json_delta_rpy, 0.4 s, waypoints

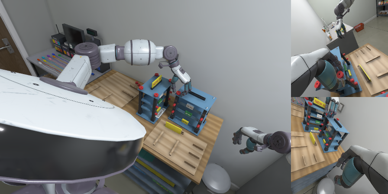R 732 -244 196, 1 0 -100, 67 74 1, 31, tips 22 32 153, 33 84 154, 9 83 154. L 764 190 267, -1 0 -100, -28 96 0, 35, tips 23 -31 153, 33 -85 154, 9 -87 154. Base. Camera 68 -180 890, 54 51 -67, 72 -69 5

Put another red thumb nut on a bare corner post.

{"right": {"position": {"x": 0.0, "y": 0.0, "z": 0.2}, "thumb": {"thumb_x": -0.1, "thumb_y": 0.2, "thumb_z": -0.1}, "index": {"index_x": 0.0, "index_y": -0.1, "index_z": 0.0}, "middle": {"middle_x": 0.0, "middle_y": -0.1, "middle_z": 0.0}}, "left": {"position": {"x": 0.0, "y": 0.1, "z": 13.9}, "grip": 0.28, "thumb": {"thumb_x": -1.3, "thumb_y": -0.2, "thumb_z": 0.2}, "index": {"index_x": 0.3, "index_y": 0.2, "index_z": -0.1}, "middle": {"middle_x": 0.5, "middle_y": 1.8, "middle_z": 0.1}}, "base": {"forward": 0.0, "left": 0.1, "turn_left": 0.0}}
